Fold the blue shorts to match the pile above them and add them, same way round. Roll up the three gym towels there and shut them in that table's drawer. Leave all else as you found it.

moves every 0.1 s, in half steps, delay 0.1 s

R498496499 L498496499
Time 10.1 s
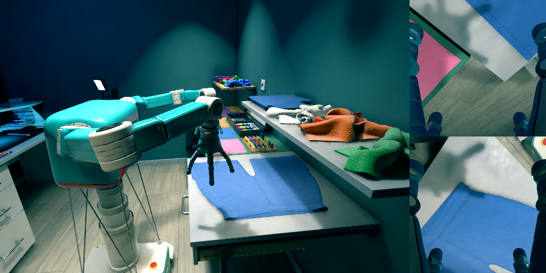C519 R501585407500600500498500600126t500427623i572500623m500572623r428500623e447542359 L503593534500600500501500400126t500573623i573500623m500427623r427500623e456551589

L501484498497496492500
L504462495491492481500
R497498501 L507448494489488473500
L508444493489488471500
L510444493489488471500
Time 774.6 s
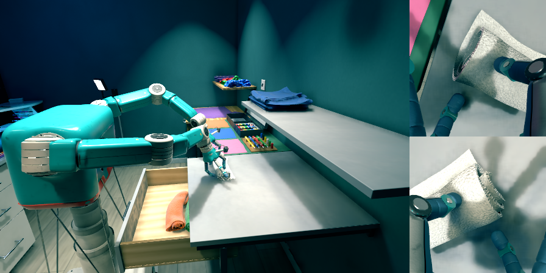C519 R513625479539592504415538463048t500469624i597500608m500530623r407500611e458567413 L510625531539592498587462468048t500531623i592500612m500470623r409500613e430541558

R507524499501500503500 L507524499501500503500
R503514499t500500499 L503514499
R500504500499500502500 L500502500499500502500
hold
R498500499 Lt500501501
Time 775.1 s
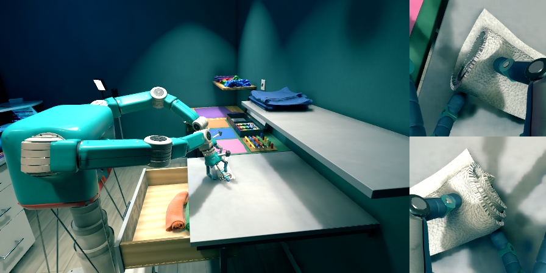C519 R514629479538593504415536463048t500469623i597500608m500530623r407500611e456569416 L512629531537593498588464468047t500530623i592500612m500470623r409500613e432545556

hold
Rt500502501m500496500 Lt500497501m500504500r495500495
Rt500503501m500495500 Lt500495500m500505500
Rt500504501m500495500 Lt500495500m500505500
Rt500505500m500495500 Lt500494500m500505500
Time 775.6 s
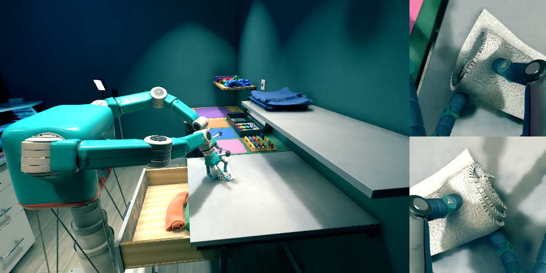C519 R514629479538593504415537463043t500470623i597500608m500527623r407500611e456569416 L512629531537593498588464468042t500528623i592500612m500473623r408500612e432546556

Rt500506500m500495500 Lt500494500m500505500
Rt500501500m500495500 Lt500494499m500505500
Rt500501499m500495500 Lt500498499m500505500
Rm500494500 L497502501m500506500
Rm500494500 L500504500m500506499
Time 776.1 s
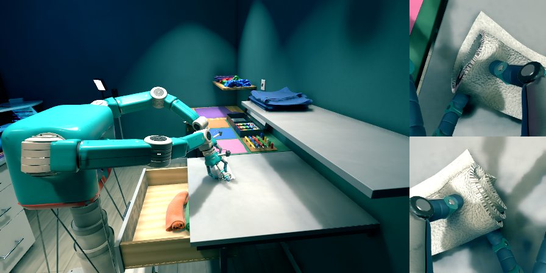C519 R514629479538592504415537463036t500471624i597500608m500520623r407500611e456569416 L512629530538593498588464468033t500525624i592500612m500479624r408500612e432546556

R498502499t500501500m500494500 Lm500506499
Rm500494500 Lm500506500
Rm500494500 L497502501t500499500m500506500
Rt500501500m500493499 Lm500506500
Rm500493499 Lm500507499
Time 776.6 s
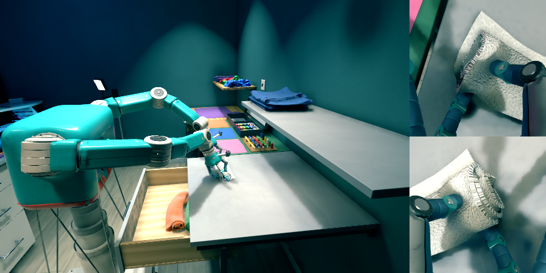C519 R514629479538592504415537463029t500471623i597500608m500513624r407500611e456569416 L512629530538593498588464468027t500526624i592500612m500485624r408500612e432546556

R498502499m500493499 L500504500m500507499
Rm500494500 Lm500507499
Rm500493500 Lm500507499
Rm500492501 Lm500507499
Rm500491500 Lm500507500
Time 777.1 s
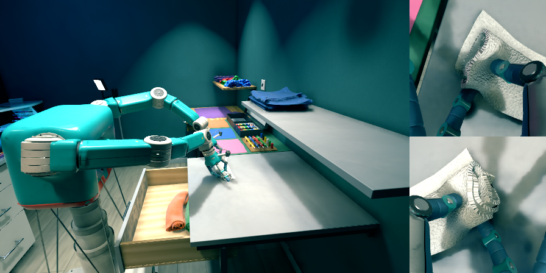C519 R514629479538592504415537463023t500470624i597500608m500507625r407500611e456569416 L512629530538593498588464468022t500527624i592500612m500491624r408500612e432546556

Rt500513495i498500502m500481487r498500498 Lt500486495i503500498m500518489r497500498
Rt500525489i495500504m500468470r501500500 Lt500474487i501500500m500531474r499500500
Rt500533482i495500504m500464456r503500503 Lt500467480i497500502m500537461r503500502
R498502499i495500504m500467462r504500503 Li494500505m500533466r506500505
Rt500528485i495500504m500468464r504500503 Li495500504r505500504
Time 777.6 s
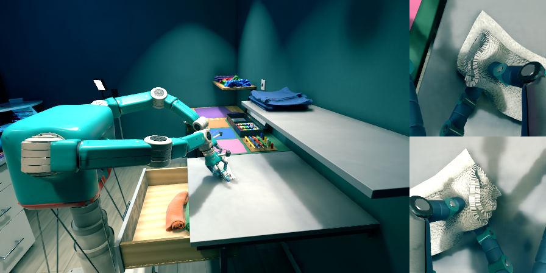C519 R515629479538592505415537463010t500474621i592500612m500498622r410500614e456569416 L512629530538593498588463468010t500523623i590500614m500500620r410500614e433546556

Ri495500504r504500503 L496506503t500470482i497500502m500531468r503500502
Ri494500504r504500503
Ri494500504r502500502 Li498500501r502500501
R498504499i494500504 Li497500502r503500502
Ri494500503 Li496500502r504500502
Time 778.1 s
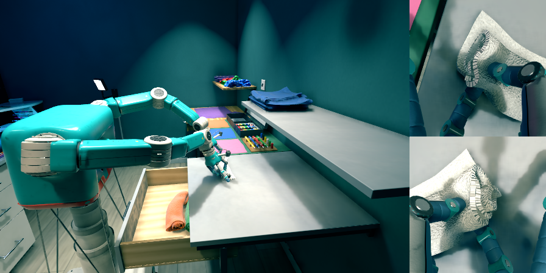C519 R515629479538592505415537463010t500475621i585500617m500498622r415500618e456569416 L512629530538592498587463468009t500523623i585500617m500500620r415500617e433546556

hold
Ri497500502
Ri496500502r499500499 Li497500502r504500502
Li496500502r504500502
Ri499500500 Lr504500502
Ri499500500 Li499500500r503500501
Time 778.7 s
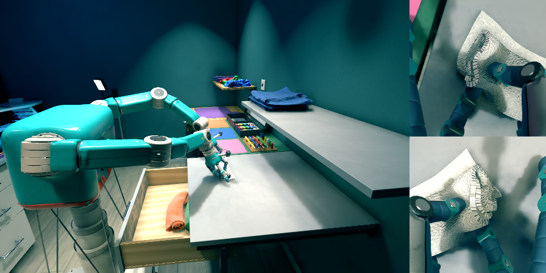C519 R515629479538592505415537463010t500475621i577500621m500498622r418500620e456570417 L512629530538592498587463468009t500523623i580500620m500500620r421500620e433546556

Ri499500500 Li499500500
R496494498 L496496503i498500501r502500501
R493478497 L495480502
R493462497 L493464501
R492454498499500502500 L496454500502498501500
R486448496499500502500 L493448497502498501500
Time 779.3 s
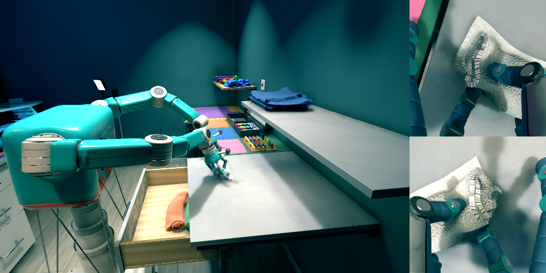C519 R514626479538593504415536463009t500476621i575500622m500498622r420500620e457567415 L512626530537593498588464468009t500522622i576500622m500500620r424500622e432544557

R479444488499500502500 L481444489
R475442482499500502500 L472440485501500503500
R471440482498500504500 L470440484
R465448475 L462450478499498502500
R452468460499500502500 L449468463498498504500
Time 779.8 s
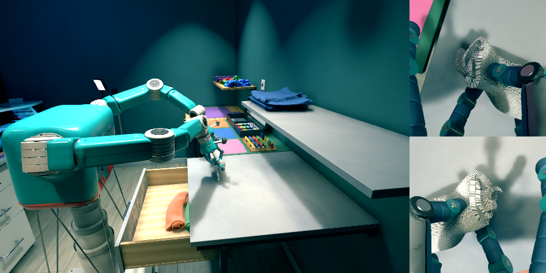C519 R508611476535593504414534462009t500476621i575500622m500498622r420500620e460560408 L506611528536593499589466468009t500522622i576500622m500500620r425500622e428533559

R442484449500500504500 L441482451
R440488445e512492431 L439488447501500503500e491462487
R439488447498498504500 L436488448500498504500
R437488446498498504500 L436486448500498504500
R440490448500500504500 L439490447
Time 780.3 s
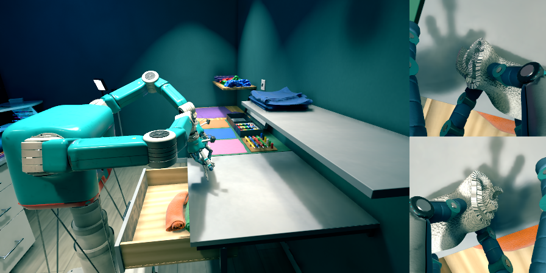C519 R494606463533594504414532461009t500476621i575500622m500498622r420500620e464557390 L491606515533594499590468469009t500522622i576500622m500500620r425500622e424522557

R444498450 L442498449501500503500
R448504451498500504500 L448506451500500504500
R450506452 L450506452
R450506452499500502500 L448506451499498502500
R448506451500500504500 L446506450499498502500e509486467
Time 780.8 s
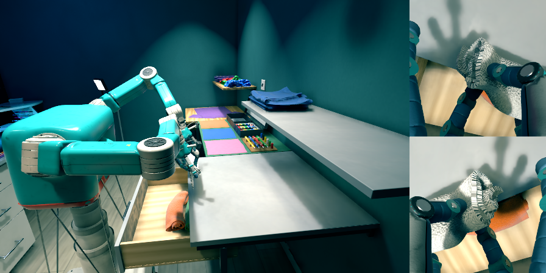C519 R479606450531595504413530461009t500476621i575500622m500498622r420500620e464558375 L476607501531595500591471470009t500522622i576500622m500500621r425500622e424517552

R449506449 L448506451501500503500e510486465
R449506449 L448506451500500504500e511490463
R453512458498500504500 L453512458
R462526473 L462526473498500504500
R468536487497498505500 L468536487500500504500
